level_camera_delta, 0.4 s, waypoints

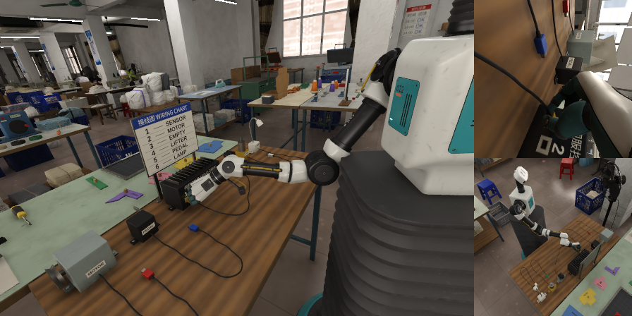R -222 518 708, -61 68 41, -55 0 -83, 0, tips 16 35 124, 17 54 123, 7 43 66, -10 41 59, -21 40 53. Base. Camera 563, -4 43 90, 100 9 0

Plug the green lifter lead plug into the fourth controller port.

R516474492494500490537t499477500i498529501m499500508r500499506l500499503 B501500500
